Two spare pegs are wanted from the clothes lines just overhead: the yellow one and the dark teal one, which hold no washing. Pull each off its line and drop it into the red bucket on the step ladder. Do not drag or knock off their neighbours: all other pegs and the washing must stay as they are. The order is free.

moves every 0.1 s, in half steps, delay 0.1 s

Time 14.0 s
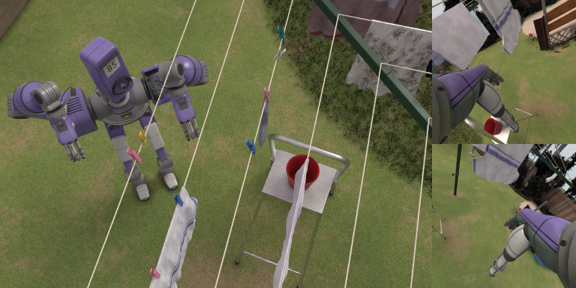C565 R359889437500600500539500408096t515488623i521606624m504606625r487607622e299892479 L457889455500600500461500592096t515512623i521394624m504394625r487393622e466901517

hold
R500502500 L500502500
R502504499e492494499 L502504499e508498504
Re486486502 Le515492506
Re480480501 Le519488510
R500502497e477476501 L500504497e522486513
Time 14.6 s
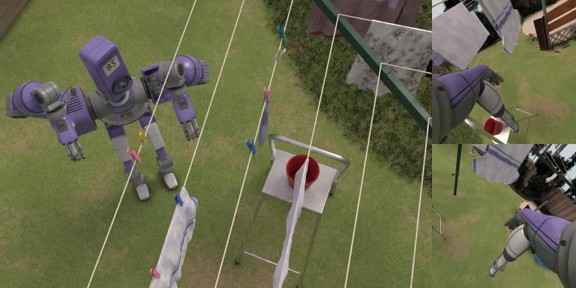C565 R360889437500600500539500408096t515488623i521606624m504606625r487607622e297891479 L457890454500600500461500592096t515512623i521394624m504394625r487393622e467900518

Re477472504 L500504497e520482515
Re477472506 Le518480516
R500502500e480472507 L500500500e515480518
R498500501e482474507 Le511482517
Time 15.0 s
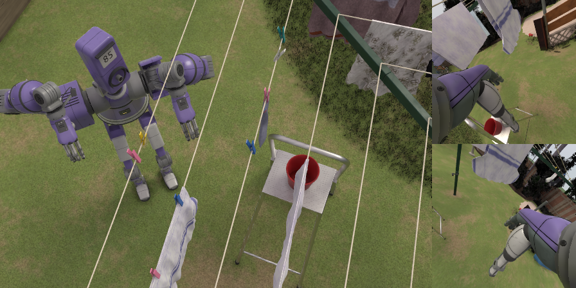C565 R360889437500600500539500408096t515488623i521606624m504606625r487607622e292885480 L457890454500600500461500592096t515512623i521394624m504394625r487393622e472896521

Re488478507 L500500500e507484515
R500498500e492484506 L500498500e503488510
Re495492504 L500498500
R500500500
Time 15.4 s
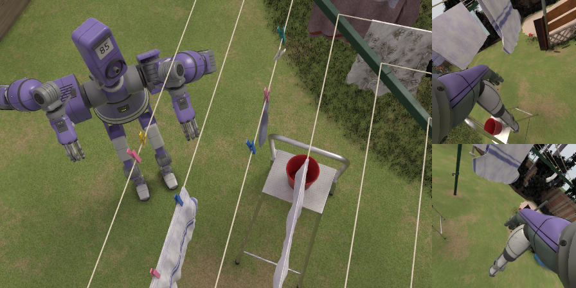C565 R359889437500600500539500408096t515488623i521606624m504606625r487607622e289880481 L457889454500600500461500592096t515512623i521394624m504394625r487393622e473893525

hold
hold
hold
hold
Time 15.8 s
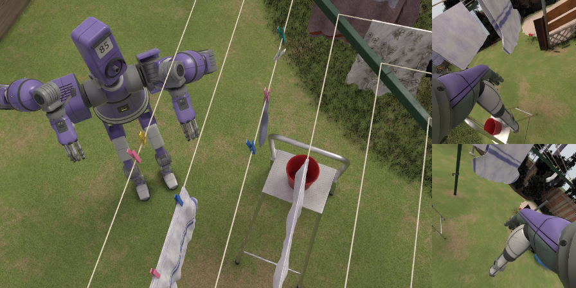C565 R359890437500600500539500408096t515488623i521606624m504606625r487607622e289880481 L457890454500600500461500592096t515512623i521394624m504394625r487393622e473892525

Lm500503500
Li498500500m500520498r500513502
Li496500500m500547483r501546492
Li495500500m502556459r502562468
Lm502541454r502551450
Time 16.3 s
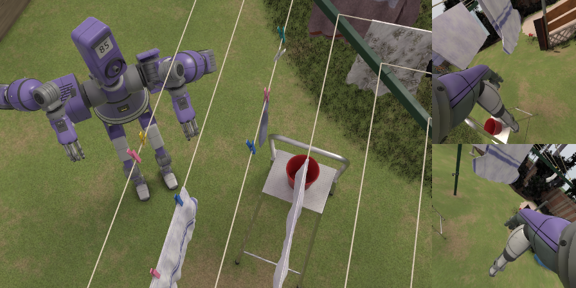C565 R359889437500600500539500408096t515488623i521606624m504606625r487607622e289880482 L457889454500600500461500592092t515512623i519394624m504416622r488410623e473892525

Li498500500m502517466r502523456
hold
Lr501501492
Lt500499500i499501500r500499495
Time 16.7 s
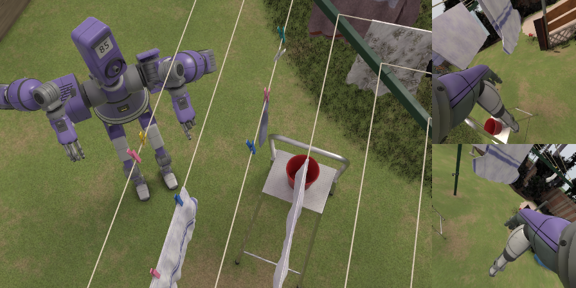C565 R359889437500600500539500408096t515488623i521606624m504606625r487607622e289880482 L457889454500600500461500592071t515512623i516395624m506457576r490460571e473892525

L499498496499504493500t500494501i499507501r500499496
L495494488497508484500t500488501i500511501
L492490484496512477500t500485501i500514501r500500499
L489486481497514471500t500487500i500513500
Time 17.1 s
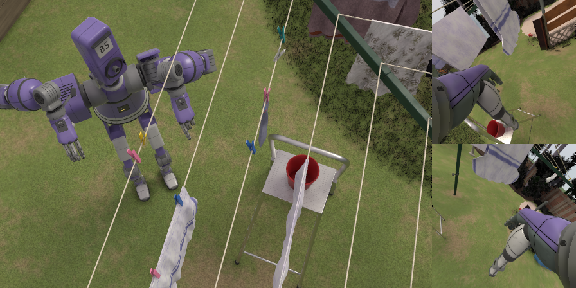C565 R360889437500600500539500408096t515488623i521606624m504606625r487607622e289880482 L457889453505600499464503593062t515506624i515402625m506457575r490459566e473892524

L489484481497514469500t500487500i500513500
L488484479496514467500t500486500i500512500
L489482478496514467500t500486500i500513500
L488480476496516464500t500489500i500512500
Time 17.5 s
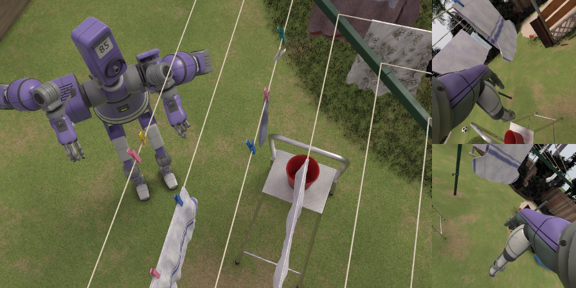C565 R359889437500600500539500408096t515488623i521606624m504606625r487607622e289880482 L455885449527596495476512596037t515489624i515418625m506457575r490460566e469889522

L488480476497514466500t500491500i500505500
L486478477496514467500t500499500i500504500
L486476477496514467500t500498500
L485474479496514467500t500498499i500505499m500500499
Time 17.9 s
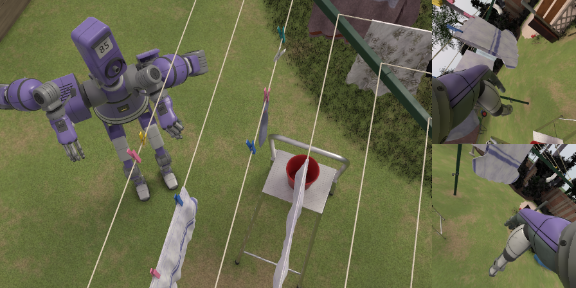C565 R359889437500600500539500408096t515488623i521606624m504606625r487607622e289880482 L453881443550586489490518598021t515478624i515428625m506457575r490460566e465887520

L485472479496512467500t500501500i499500500e479484497
L484470477496512464500t500497500i500503500e477482498
L481466477496512464500t500489498i501511498m500500498r500500498
L479464475496512464500t500500501i500501500m500500501r500501500
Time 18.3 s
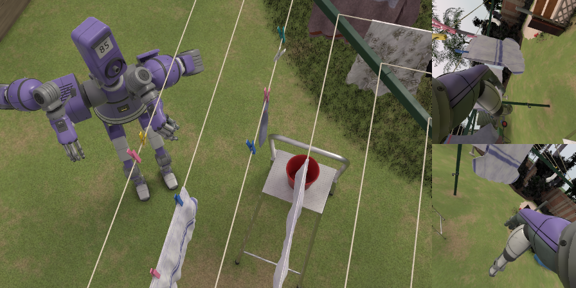C565 R359889437500600500539500408096t515488623i521606624m504606625r487607622e289880482 L451874438569570481505521598019t515478624i515430625m506457574r490460566e460883518

L481464477496510464500t500502500i500497500r500500501e481498480
L479462478496510464500t500505501r500500501e481500477
L477462475496508464500e478498480
L475460476495508465500e478498480
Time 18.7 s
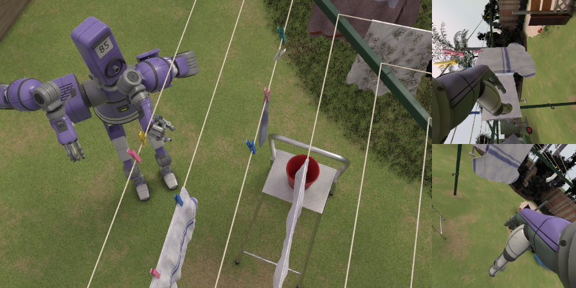C565 R359889437500600500538500408096t515488623i521606624m504606625r487607622e289880482 L447865433583549474518520596017t515476624i515431625m506457574r490460566e456882515

L474462478495508465500e481500480
L474462478496506464500e481504477
L471460478495506463500e478502477
L469462476495504463500
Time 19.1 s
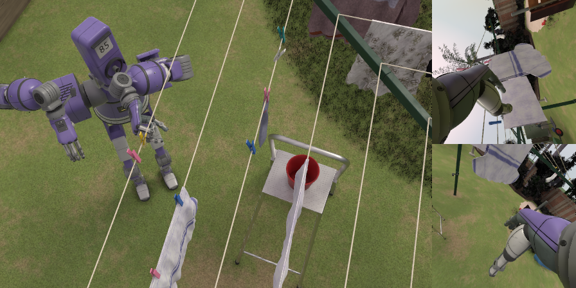C565 R359889437500600500539500408096t515488623i521606624m504606625r487607622e289880482 L442857428591528468528518594018t515476624i515430625m506457575r490460566e451882510

L468460477495504463500
L466460479495504463500
L466462479493502464500
L468464477493500464500
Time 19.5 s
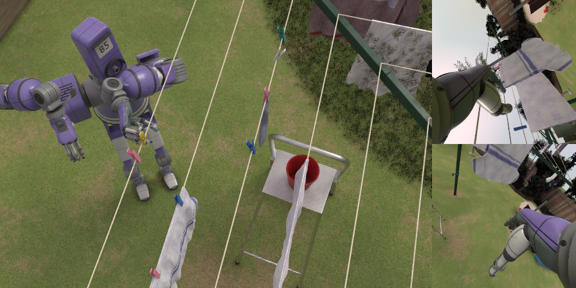C565 R359889437500600500539500408096t515488623i521606624m504606625r487607622e289880482 L435846422594497465535511593018t515476624i515430625m506457575r490460566e445881507

L468464480493500464500e477504482
L466466481495500463500e480506483
L469468482495498463500
L473468483493496464500
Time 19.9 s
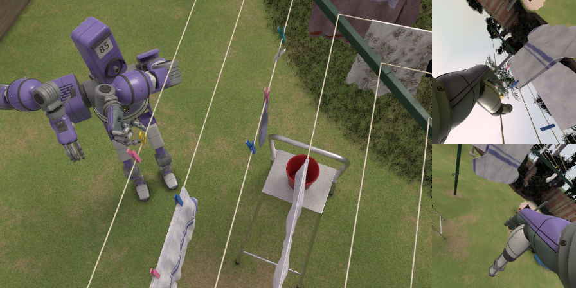C565 R359889437500600500538500408096t515488623i521606624m504606625r487607622e289880481 L427837418589471465537505593018t515476624i515430625m506457575r490460566e440881504

L480476485494494468500
L491482486495492473500e494510484
L501486489497492474500e504514483
L511492491498492478500
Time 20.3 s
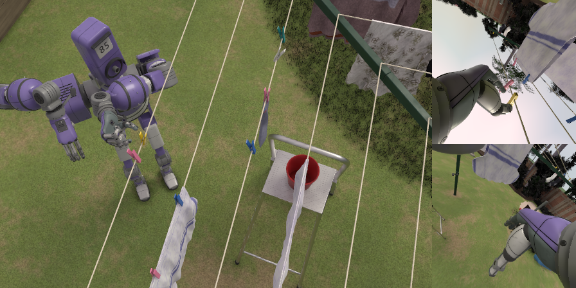C565 R359889437500600500539500408096t515488623i521606624m504606625r487607622e289880482 L423830415581449471534500594018t515476624i515430625m506457575r490460566e436882501

L509498495498494486500
hold
hold
L500500500
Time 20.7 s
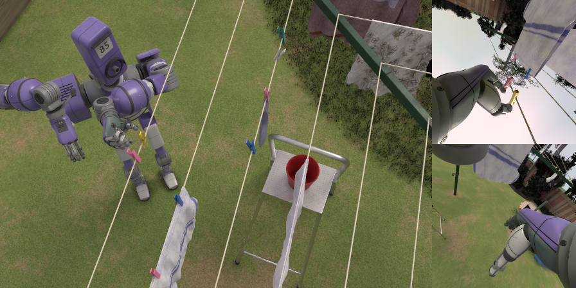C565 R359889437500600500539500408096t515488623i521606624m504606625r487607622e289880482 L424829414576440475530498595018t515476624i515430625m506457575r490460566e437883500

hold
hold
L516484484t500495500i500502500
L532468470t500494500i500503500
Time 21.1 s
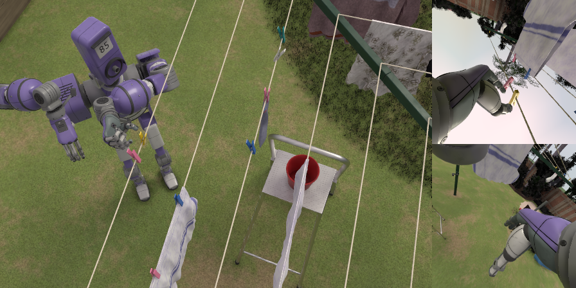C565 R359889437500600500539500408096t515488623i521606624m504606625r487607622e289880482 L424829414576440475530498595018t515476624i515430625m506457575r490460566e437883500

L538464468
L536468475500500500500t500495500i500503500
L528474484t500496500i500503500
L519484492t500496500i500503500
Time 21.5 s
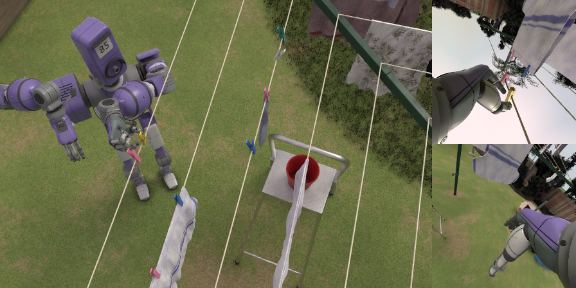C565 R359889437500600500539500408096t515488623i521606624m504606625r487607622e289880482 L431822408577441475529498596010t515470624i516433625m506457575r490460566e434884498

L509494498t500496500i500503500
L503498500t500496500i500503500
Lt500496500i500504500
Lt500496500
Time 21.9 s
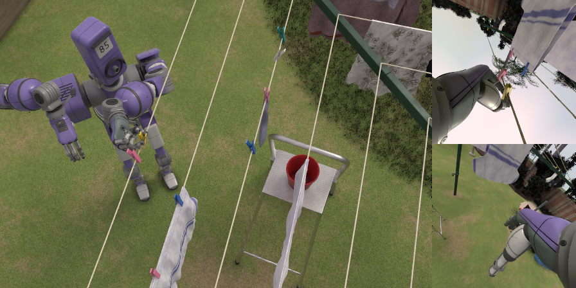C565 R359889437500600500539500408096t515488623i521606624m504606625r487607622e289880482 L434820407576441475529498596004t515465624i516436625m506457575r490460566e433884497

Lt500501500i500504500
Li500504500
Li500504500
Lt500498500i500501500
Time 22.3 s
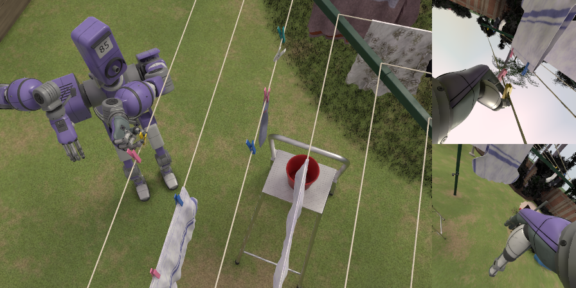C565 R359889437500600500539500408096t515488623i521606624m504606625r487607622e289880482 L434820407576440475530498596002t515465625i516440625m506457575r490460566e433884497

Lt501482494i502514494m500500498r500500498
Lt502473489i504523489m500500497r500500497
Lt502480492i504518492
Lt502480492i503519492m500500497r500500497
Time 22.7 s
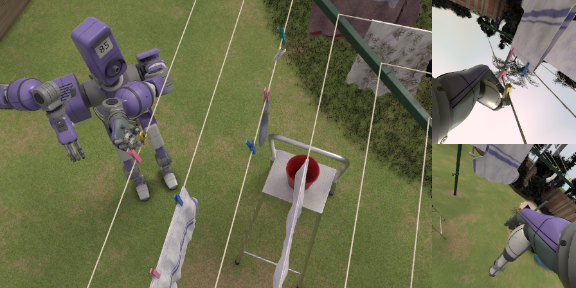C565 R359889437500600500539500408096t515488623i521606624m504606625r487607622e289880482 L434820407576440475530498596000t515462624i516442625m506457573r490460564e433884497

Lt502476490i502524489m500500497r500500497
Lt502472487i503527486m500500497
L499496498t504469485i506529485m500500497r500500497
L500492497m500500497
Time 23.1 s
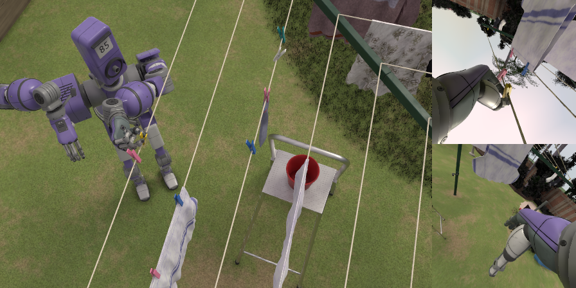C565 R359889437500600500539500408096t515488623i521606624m504606625r487607622e289880482 L434820407576440475530498595000t515462624i516443625m506457569r490460561e433884497

L502482499t504468484i506529485m500500497r500499497
L503472500t505464480i507532481m500500497
L504464505t505461477i508535478m500500497r500499498
L502466506t505460476i508536477r500499498
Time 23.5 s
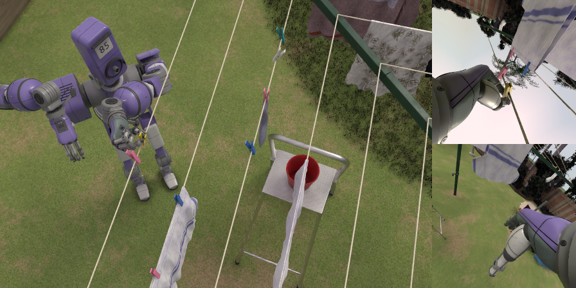C565 R359889437500600500539500408096t515488623i521606624m504606625r487607622e289880482 L434817406576441475530498595000t516462624i516443624m506457566r490459558e429884497

L498472504t505461477m500499498
L494482499r500499499
L495492497
L499498498
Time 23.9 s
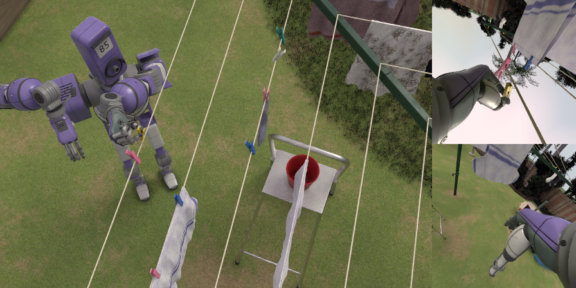C565 R359889437500600500539500408096t515488623i521606624m504606625r487607622e289880482 L434811407576440475529498596000t516461624i516443624m506456563r490458556e421883496

hold
hold
hold
hold
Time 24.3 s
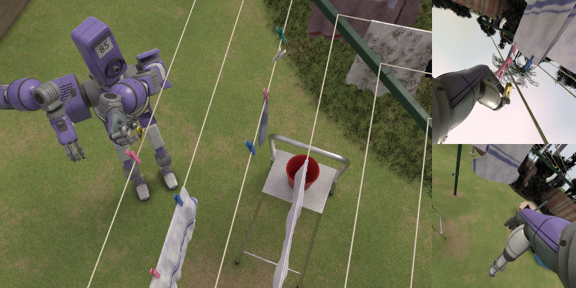C565 R360889437500600500539500408096t515488623i521606624m504606625r487607622e289880482 L434811407576440475529498596000t516461624i516443624m506455563r490457556e421883496

hold
L490504503501502502500
L478508508501504504500
L472514510502508512500
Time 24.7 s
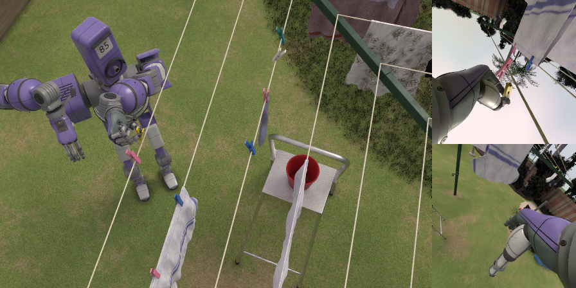C565 R359889437500600500539500408096t515488623i521606624m504606625r487607622e289880482 L433811407576441475530498595000t516461624i516443624m506455563r490457556e421883496

L472524510503514519500
L476538509508516525500
L484552508512516529500e536496515
L491562508511516532500e542498512
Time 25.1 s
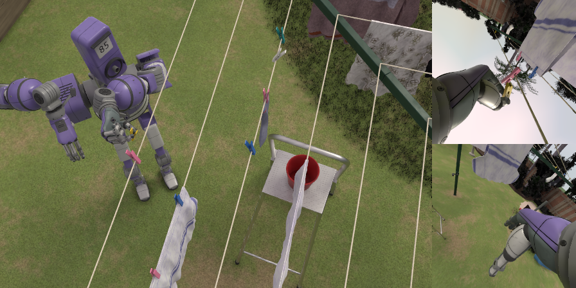C565 R359889437500600500539500408096t515488623i521606624m504606625r487607622e289880482 L427817409581452466539499592000t516461624i516443624m506455563r490457556e426882498

L498568507513514534500
L511568507514512532500
L522568508513512534500
L535564510511510535500
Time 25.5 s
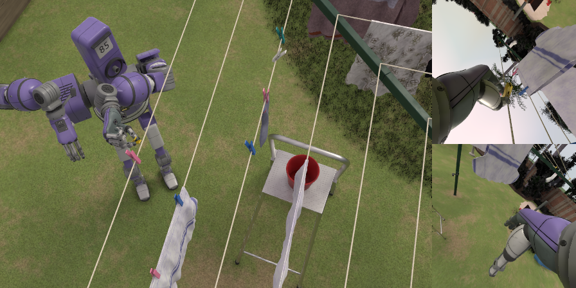C565 R359889437500600500539500408096t515488623i521606624m504606625r487607622e289880482 L426830410585473454548502588000t516461624i516443624m506455563r490457556e436883500

L544562512512510537500
L551558515511508538500
L557560518510506536500e564524517
L561558520510506536500
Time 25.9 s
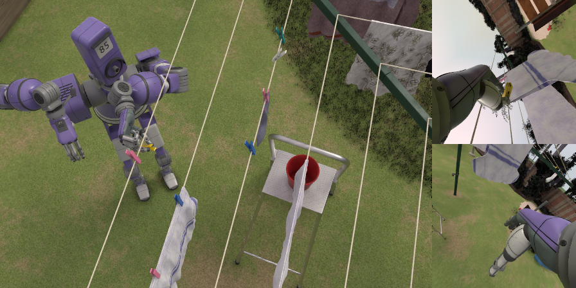C565 R359889437500600500539500408096t515488623i521606624m504606625r487607622e289880482 L435847412584503446554509584000t516461624i516443624m506455563r490457556e450888502

L566558523508504538500
L569560523506504539500
L573560525506504539500
L577562530506502539500
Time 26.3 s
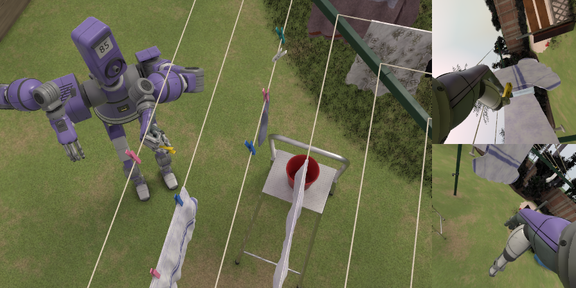C565 R359889437500600500539500408096t515488623i521606624m504606625r487607622e289880482 L449861417577529443553519582000t516461624i516443624m506455563r490457556e464896506

L575562534505500537500
L579566538504500539500e564550551
L577564540502500537500
L578566544502498537500
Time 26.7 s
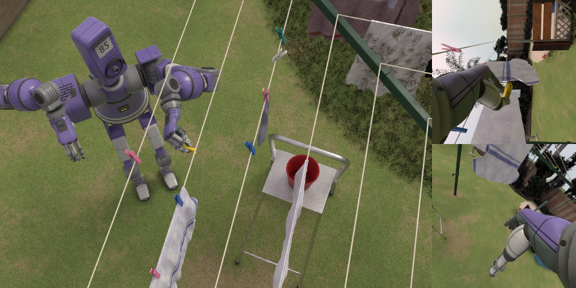C565 R359889437500600500539500408096t515488623i521606624m504606625r487607622e289880482 L465876424565551444547531583000t516461624i516443624m506455563r490457556e478907515

L577566545504496536500
L574564548504496536500
L572566552501494536500
L570566556501492536500
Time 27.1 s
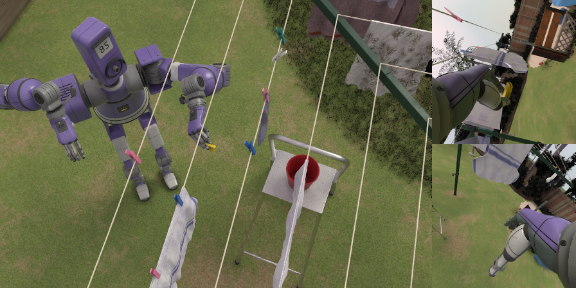C565 R359889437500600500539500408096t515488623i521606624m504606625r487607622e289880482 L481891434550568446535541584000t516461624i516443624m506455563r490457556e489919528

L567564556501492533500
L567564559503490531500e515536581
L567564561503488531500e509532586
L564562564503486531500
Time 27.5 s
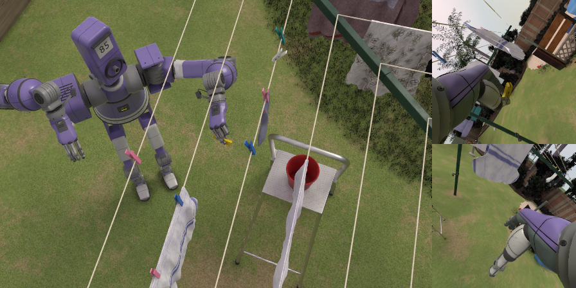C565 R359889437500600500539500408096t515488623i521606624m504606625r487607622e289880482 L493904445537577448521548586000t516461624i516443624m506455563r490457556e494929545

L561564566503484531500
L561560569503482531500
L559560571503482531500
L556560570502480530500
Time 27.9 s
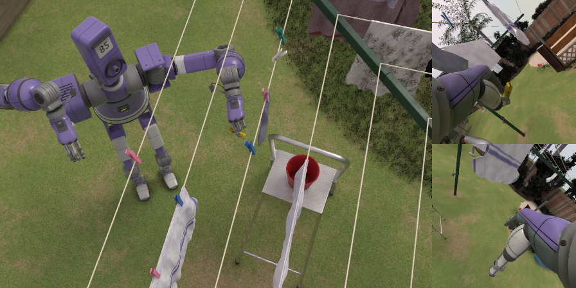C565 R359889437500600500539500408096t515488623i521606624m504606625r487607622e289880482 L508919462521586453496548587000t516461624i516443624m506455563r490457556e494935564

L557560572503476529500
L556558570503476529500
L555558569502476530500
L555556566500474528500e477504550
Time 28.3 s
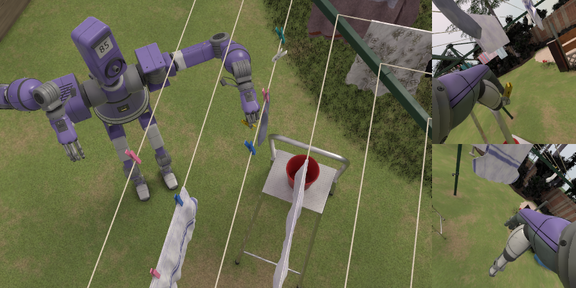C565 R359889437500600500539500408096t515488623i521606624m504606625r487607622e289880482 L520932477509590457472544585000t516461624i516443624m506455563r490457556e489937580

L555556563500474528500
L555556556499474527500
L557560549499472527500
L559562537496472527500
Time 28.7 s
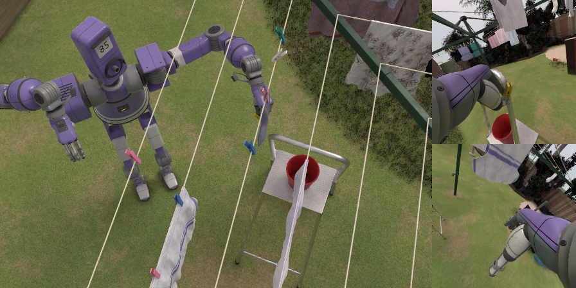C565 R359889437500600500539500408096t515488623i521606624m504606625r487607622e289880482 L531945491498590457447535577000t516461624i516443624m506455563r490457556e484937590

L562564524496472527500
L566568510495472525500
L567572496494472524500
L570576484494472524500
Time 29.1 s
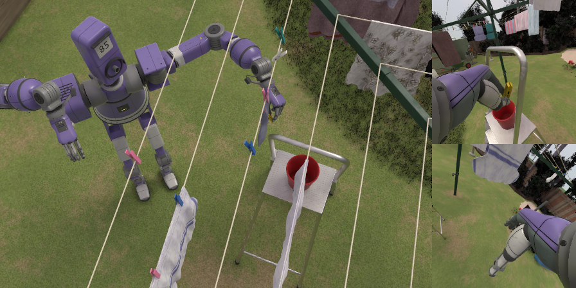C565 R359889437500600500539500408096t515488623i521606624m504606625r487607622e289880482 L545959497489587452426525563000t516461624i516443624m506455563r490457556e484937590

L569580474494472521500
L566582466494470521500
L563582460493468519500
L561580457491468518500
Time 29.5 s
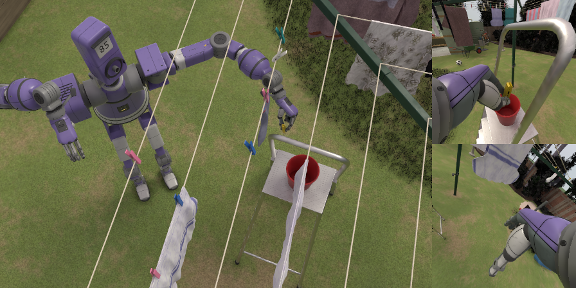C565 R359889437500600500539500408096t515488623i521606624m504606625r487607622e289880482 L559976492485582445411513545000t516461624i516443624m506455563r490457556e489939579

L557582455492468515500
L553586451490468513500
L549586449490466513500
L543584451489464512500
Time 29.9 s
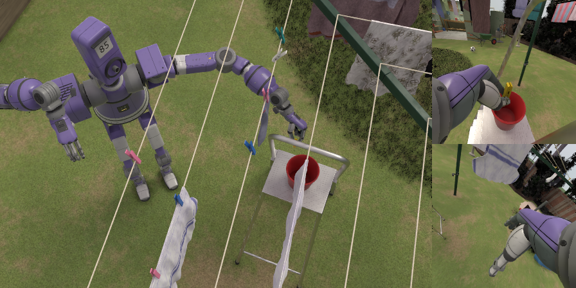C565 R359889437500600500539500408096t515488623i521606624m504606625r487607622e289880482 L570991484487577438403504525000t516461624i516443624m506455563r490457556e494946562

L535576455489466509500
L526570460490468506500
L519562463490470506500
L511550473490474503500
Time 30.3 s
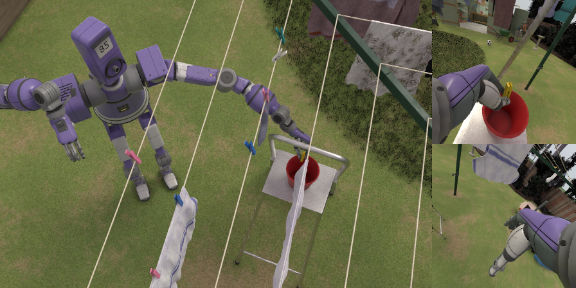C565 R359889437500600500539500408096t515488623i521606624m504606625r487607622e289880482 L580999473499570429400496497000t516461624i516443624m506455563r490457556e493956542

L506540479491478502500
L504524489
hold
L500502497
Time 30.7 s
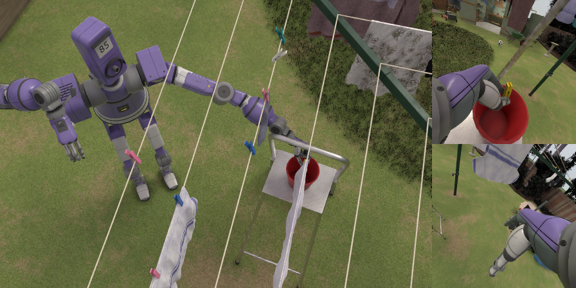C565 R359889437500600500539500408096t515488623i521606624m504606625r487607622e289880482 L582999468508566425402493483000t516461624i516443624m506455563r490457556e489963531

hold
hold
Lt504469485i506529485
Lt501489496i502510496
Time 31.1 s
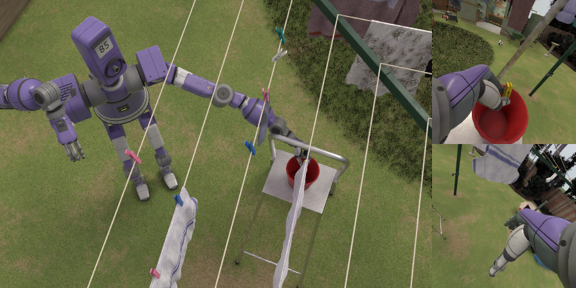C565 R359889437500600500539500408096t515488623i521606624m504606625r487607622e289880482 L582999468508566426402493483000t516461624i516443624m506455563r490457556e489964529

Lt500501500i500499500
Lt500501500i500499500
Lt500502500i500499500
Lt500502500i499499500
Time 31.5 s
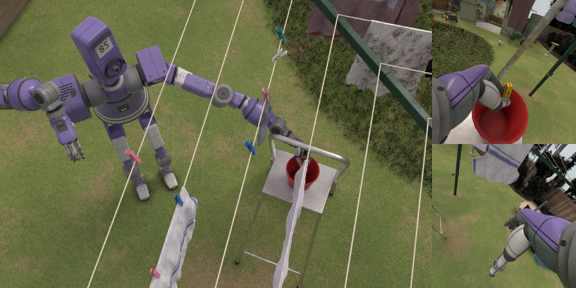C565 R359889437500600500539500408096t515488623i521606624m504606625r487607622e289880482 L582999468508566426402493483000t516463624i516441625m506455563r490457556e489964529

Lt500507500i499495500m500500502r500501502
Lt500514500i499487500m500501505r500501505
Lt500511500i500489500m500501504r500502506
Li500495500m500501507r500502506
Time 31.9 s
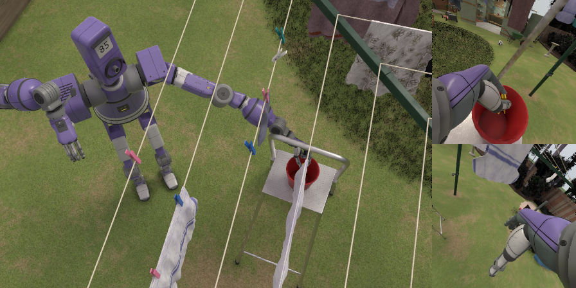C565 R359889437500600500539500408096t515488623i521606624m504606625r487607622e289880482 L582999468508566426402493483009t515470624i515435625m506456565r490458558e489964529

Lm500500506r500501505
Lm500500506r500500504
Lm500500502
Lm500500502
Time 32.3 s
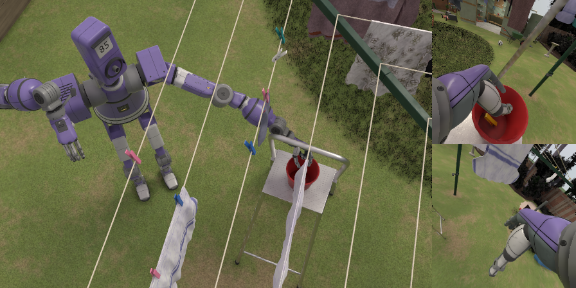C565 R359889437500600500539500408096t515488623i521606624m504606625r487607622e289880482 L582999468508566426402493483018t515477624i515430625m507457573r490460565e489964529

hold
hold
hold
L510470497494498492500
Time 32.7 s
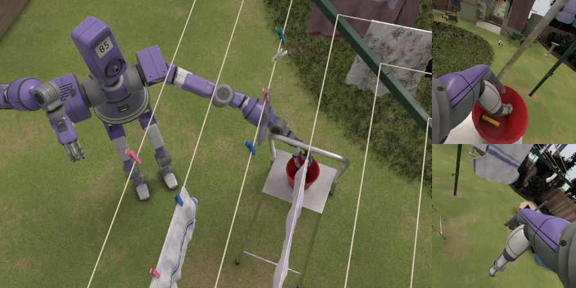C565 R359889437500600500539500408096t515488623i521606624m504606625r487607622e289880482 L582999468508566426402493483018t515477624i515430625m507457574r490460566e489964529

L522440492486498486500
L529420491479498481500
L528410490478496480500
L526402491478496477500
